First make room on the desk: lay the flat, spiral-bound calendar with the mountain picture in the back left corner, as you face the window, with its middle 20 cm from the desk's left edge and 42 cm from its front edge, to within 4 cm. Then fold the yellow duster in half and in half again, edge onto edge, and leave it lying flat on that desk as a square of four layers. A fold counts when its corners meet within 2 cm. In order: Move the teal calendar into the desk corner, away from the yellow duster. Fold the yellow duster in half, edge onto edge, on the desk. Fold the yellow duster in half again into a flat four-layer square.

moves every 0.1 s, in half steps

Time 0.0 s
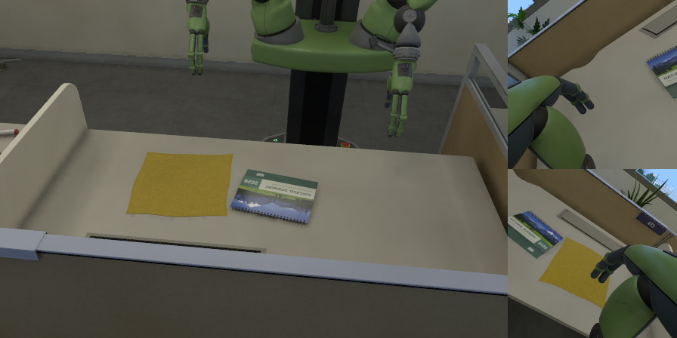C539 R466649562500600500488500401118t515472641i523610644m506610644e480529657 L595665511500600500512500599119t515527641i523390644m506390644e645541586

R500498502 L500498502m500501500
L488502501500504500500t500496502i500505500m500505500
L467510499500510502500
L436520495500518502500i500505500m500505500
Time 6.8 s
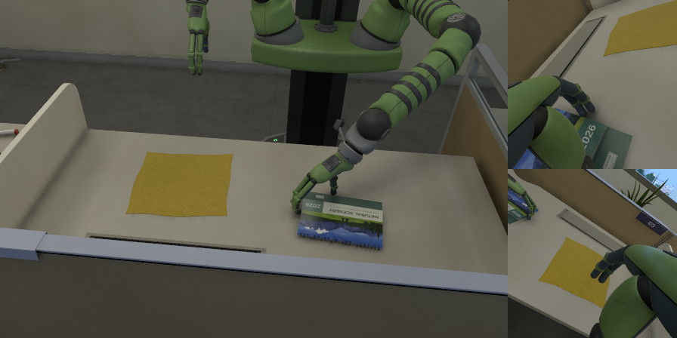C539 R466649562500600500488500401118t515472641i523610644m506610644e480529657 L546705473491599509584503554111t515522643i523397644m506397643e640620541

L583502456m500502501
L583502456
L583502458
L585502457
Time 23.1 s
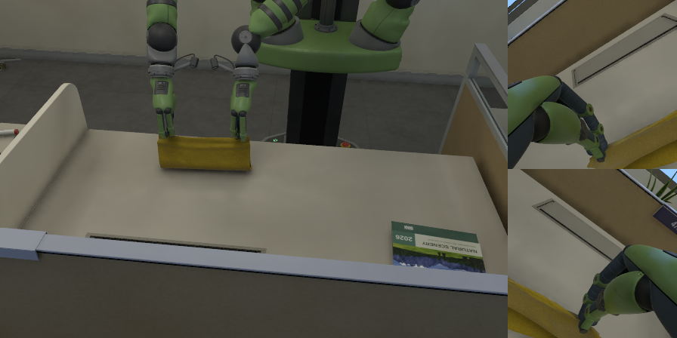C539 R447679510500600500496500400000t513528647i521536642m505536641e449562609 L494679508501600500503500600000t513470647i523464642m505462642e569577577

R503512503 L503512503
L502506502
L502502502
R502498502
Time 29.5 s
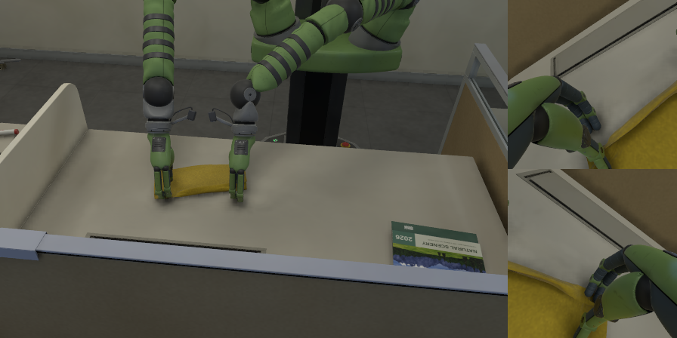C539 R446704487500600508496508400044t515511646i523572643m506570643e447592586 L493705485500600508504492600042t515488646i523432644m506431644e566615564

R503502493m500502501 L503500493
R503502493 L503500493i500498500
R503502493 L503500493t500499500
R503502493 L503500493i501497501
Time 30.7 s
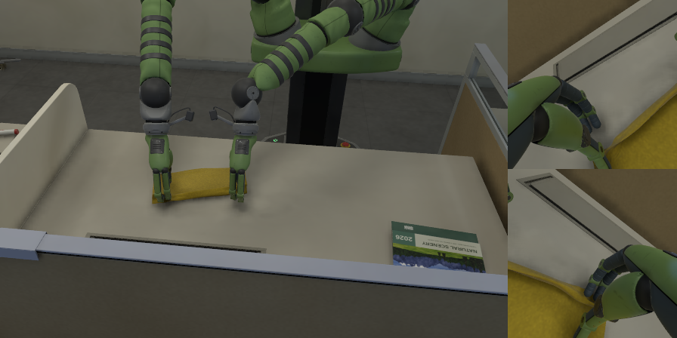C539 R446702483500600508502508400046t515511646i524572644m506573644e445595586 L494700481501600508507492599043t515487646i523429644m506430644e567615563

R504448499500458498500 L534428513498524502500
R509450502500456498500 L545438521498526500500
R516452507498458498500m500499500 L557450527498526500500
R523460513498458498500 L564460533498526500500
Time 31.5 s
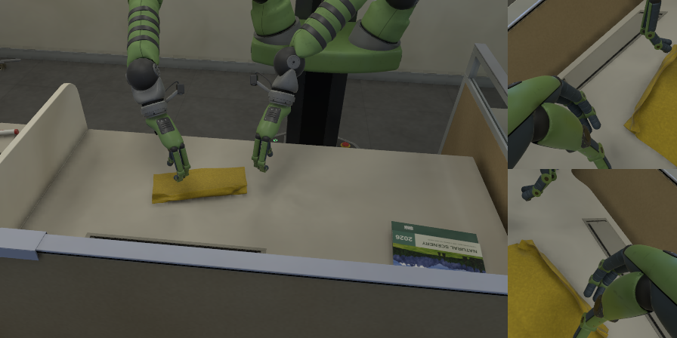C539 R452689487498600506551507414045t515511646i524571644m506571644e436602594 L512683490501600505536495593044t515488646i523430644m506430644e591577561

R541490528500458498500 L567472537498526500500
R541490528500456498500 L567470537498526500500
R541490530500458498500 L569472536498526500500
R541490528500458500500e496524499 L569470534500526502500
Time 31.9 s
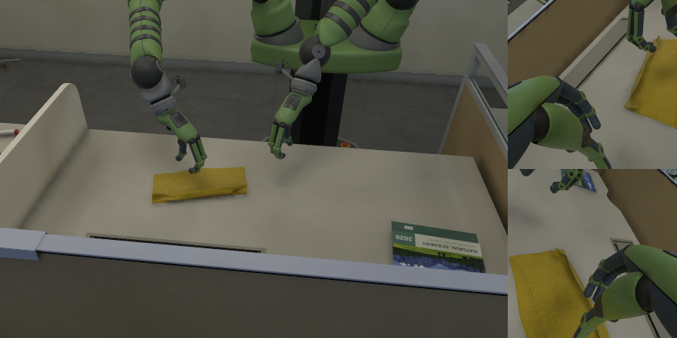C539 R460687492496600505575506434045t515511646i524571644m506571644e434605595 L526678497501600503553497585044t515488646i523430644m506430644e603566563

R541492528500458500500e497524497 L569472534500524502500
R540498526500458498500e501524494 L565472535498524500500
R538508525500458498500e505524487 L558476532498526500500
R531522522500458498500e507534484 L546480525498526500500
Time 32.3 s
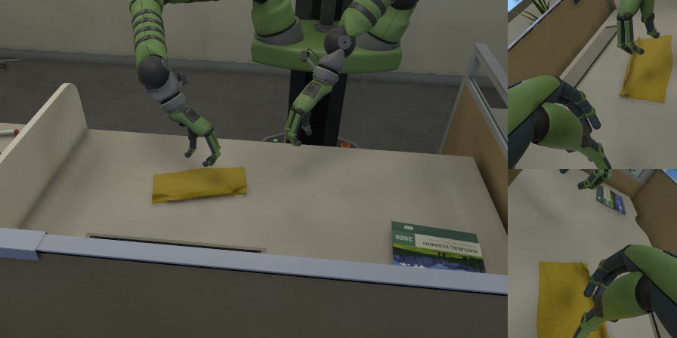C539 R467687497496600503590505456045t515511646i524571644m506571644e434609595 L537673503501600502566498575044t515488646i523430644m506430644e617559565

R521534514500458498500 L528490515500524502500
R512538508500458500500 L512496508500524502500
R505538505500458500500 L503498503500526502500
R503530503498462500500 L502498502498522500500
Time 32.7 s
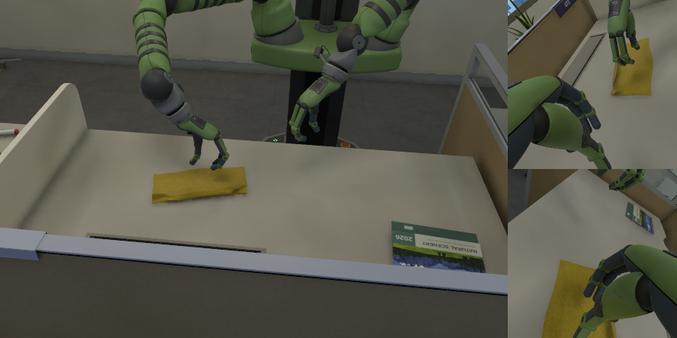C539 R470694498496600501598504482045t515511646i524571644m506571644e436616590 L540672504501600501577499563044t515488646i523430644m506430644e628563562

R500522502500472500500 L502498502498516500500
R500514502500484500500
L502498502500504502500
hold
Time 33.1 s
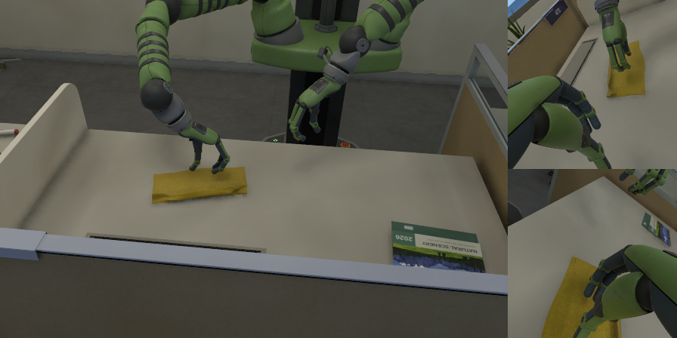C539 R469698498496600501600504495045t515511646i524571644m506571644e439620587 L540672504500600500582500557044t515488646i523430644m506430644e632566560

hold
hold
R490498492496500499500
R477500480490498500500
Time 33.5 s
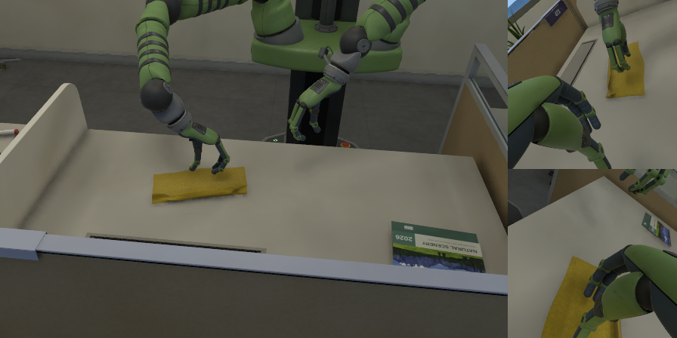C539 R469698498496600501600504495045t515511646i524571644m506571644e439620587 L540671504500600500582500557044t515488646i523430644m506430644e633566559

R460502466482496500500
R448502456477494499500
R440502451475494497500
R440502449475494497500
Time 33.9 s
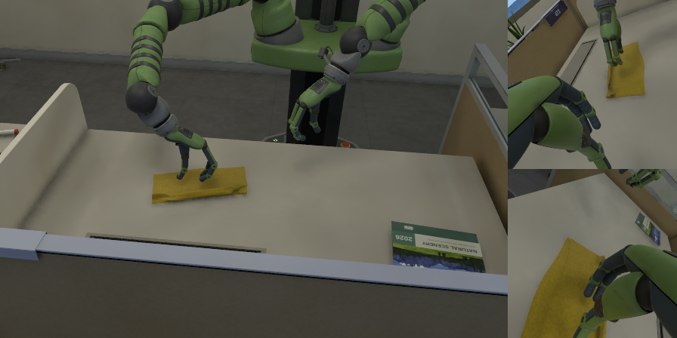C539 R462698491497599489600502497045t515511646i524571644m506571644e440624586 L540671504500600501582500557044t515488646i523430644m506430644e633566559

R450502458477496499500
R462502467484496499500
R481508478490498500500
R494514481
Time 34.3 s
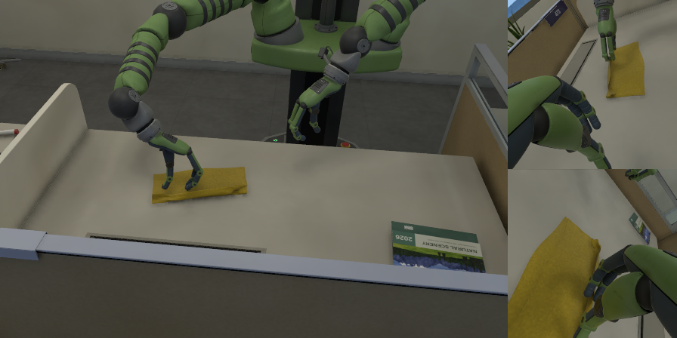C539 R452699482500597476600500500045t515511646i524571644m506571644e443628583 L540671504500600500582500557044t515488646i523430644m506430644e633566559

R502518483
R504520483
R503518487
R504514489
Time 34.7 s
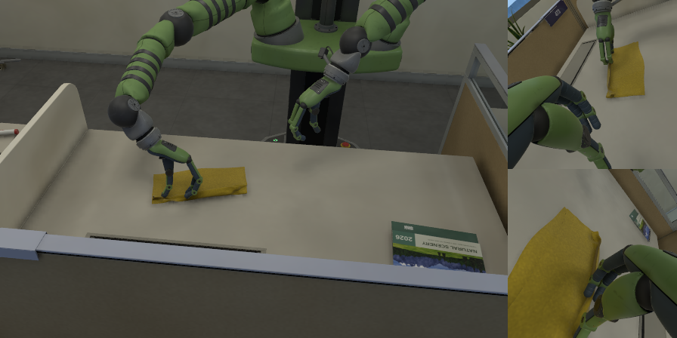C539 R452703479500597476600500500045t515511646i524571644m506571644e448632578 L540672504500600501582500557044t515488646i523430644m506430644e633566559

R503510495
R503506497
hold
R502502502i499500500
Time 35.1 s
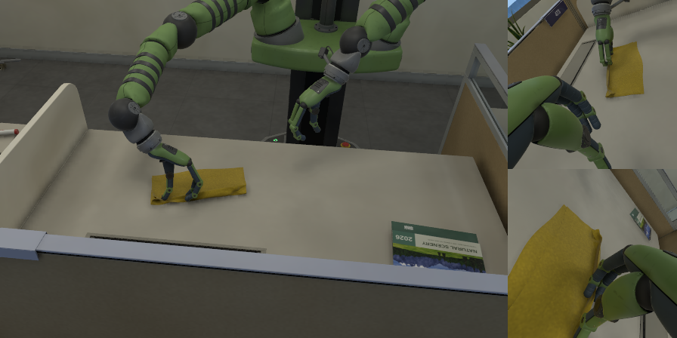C539 R453704477500597476600501500045t515510646i524571644m506571644e450633577 L540671504500600500582500557044t515488646i523430644m506430644e633566559

R502486502504500501500
R509470502506500501500
R539462508513500501500
R569464516515500503500e494474501
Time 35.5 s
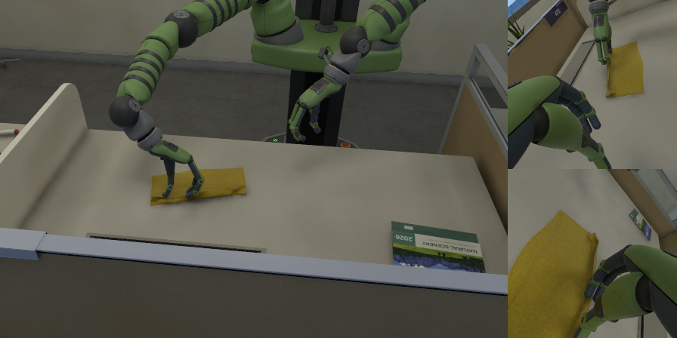C539 R455701478499598479600501500045t515511646i523571644m506571644e451630576 L540672504500600501582500557044t515488646i523430644m506430644e633566559

R591476521519500504500e497480503
R599486524519502502500e500480500
R601492523519502502500e509486492
R599494522519500502500e518484488
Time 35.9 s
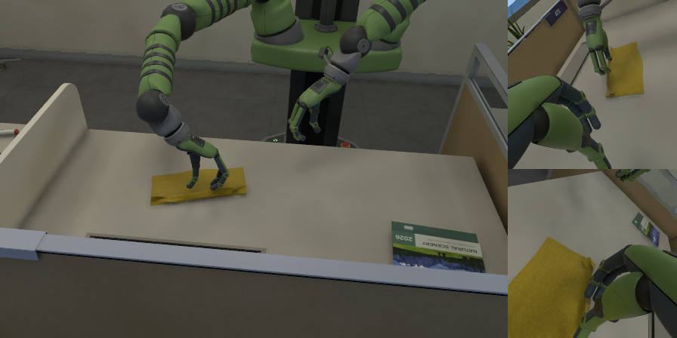C539 R472698482497600491600503500045t515511646i523571644m506571644e450626576 L540671504500600501582500557044t515488646i523430644m506430644e633566559

R580502520515500503500e519496486
R556506514513500501500e520498488
R530502508e514502491
hold
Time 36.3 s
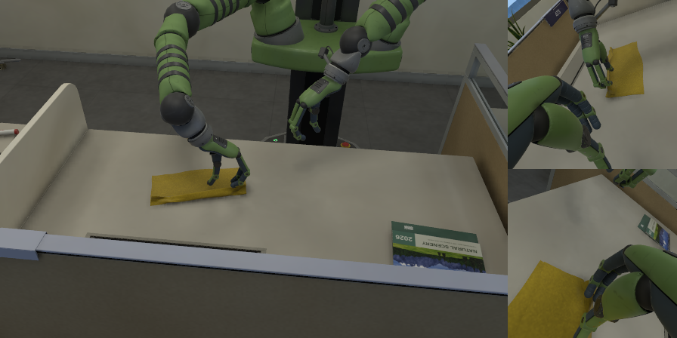C539 R483699485495600499600505500045t515511646i523571644m506571644e453625574 L540671504500600500582500557044t515488646i523430644m506430644e633566559

hold
hold
R503508495
R503516487500498498500
